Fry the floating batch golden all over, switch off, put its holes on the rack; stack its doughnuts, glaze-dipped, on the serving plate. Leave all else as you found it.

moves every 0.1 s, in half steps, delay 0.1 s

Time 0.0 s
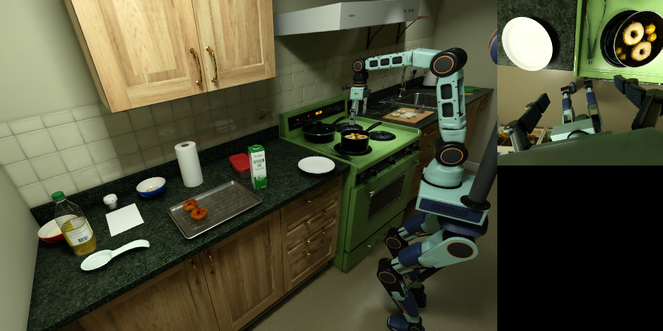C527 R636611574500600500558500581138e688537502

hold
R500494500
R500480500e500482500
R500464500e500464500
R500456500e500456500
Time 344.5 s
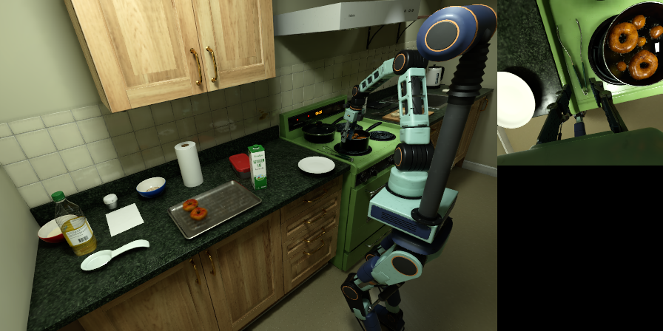C527 R635644595488598517583500556046e654535506

hold
hold
hold
hold
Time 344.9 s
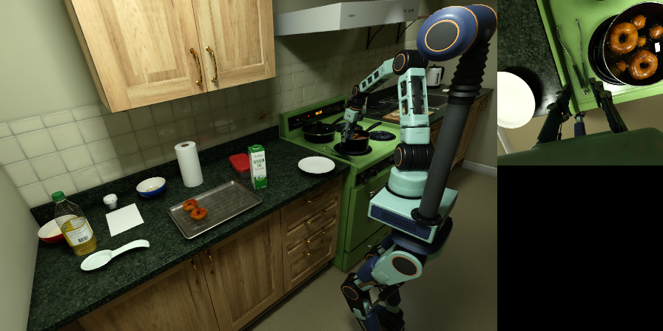C527 R635644595488598517583500556046e654535506

hold
hold
hold
hold
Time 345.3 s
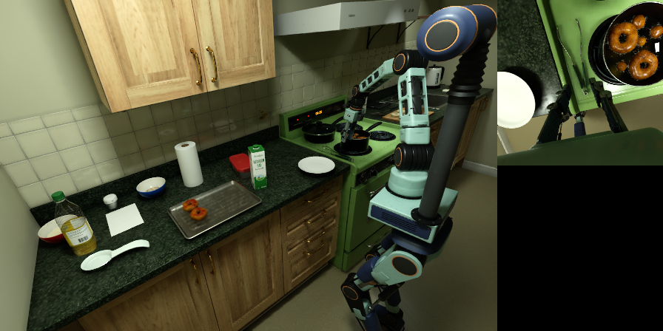C527 R635644595488598517583500556046e654535506

hold
hold
hold
hold
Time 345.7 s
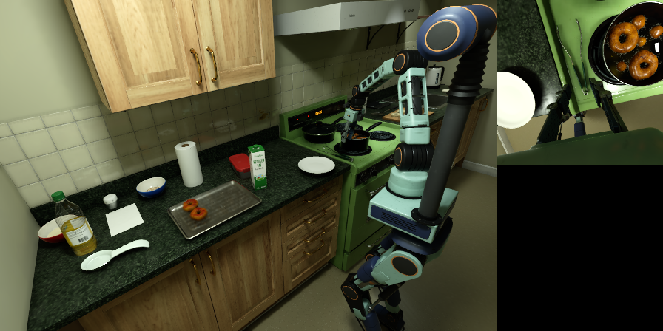C527 R635644595488598517583500556046e654535506

hold
hold
hold
hold
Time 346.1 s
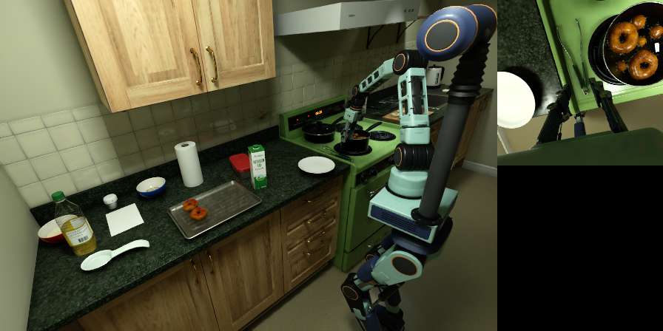C527 R635644595488598517583500556046e654535506

hold
hold
hold
hold
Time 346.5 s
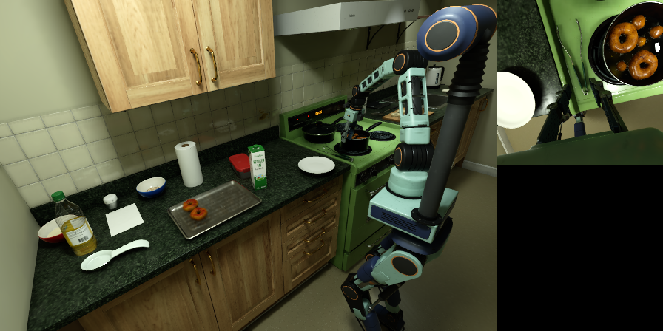C527 R635644595488598517583500556046e654535506

hold
hold
hold
hold
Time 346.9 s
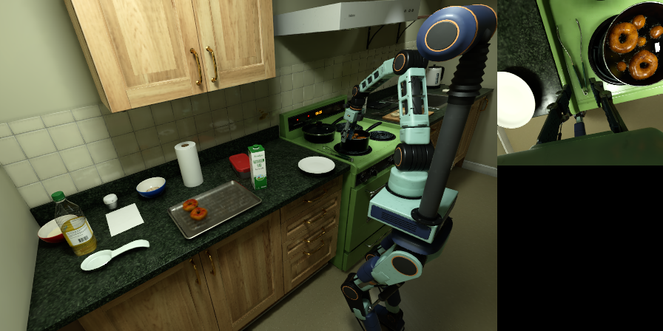C527 R635644595488598517583500556046e654535506

hold
hold
hold
hold
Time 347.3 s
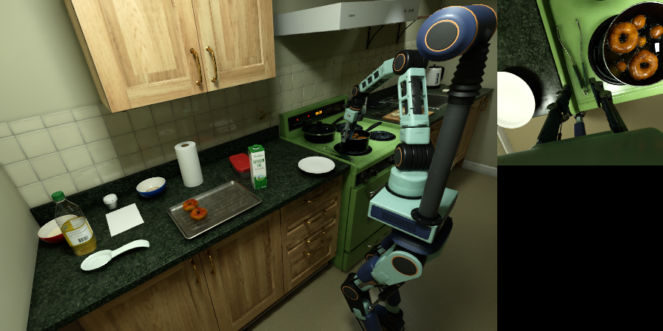C527 R635644595488598517583500556046e654535506

hold
hold
hold
hold
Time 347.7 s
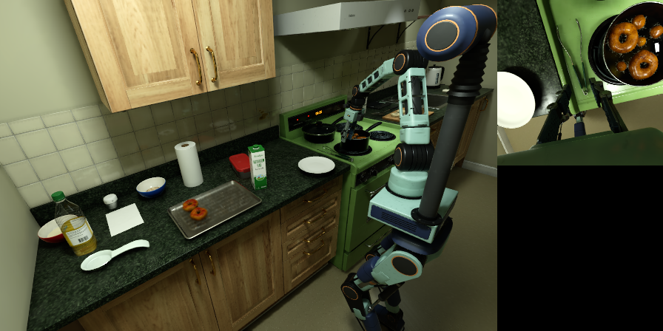C527 R635644595488598517583500556046e654535506

hold
hold
hold
hold
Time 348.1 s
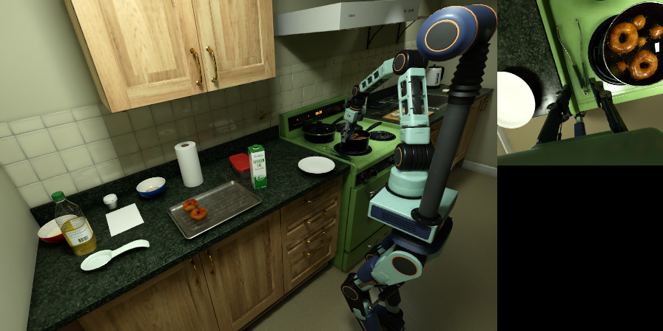C527 R635644595488598517583500556046e654535506

hold
hold
hold
hold
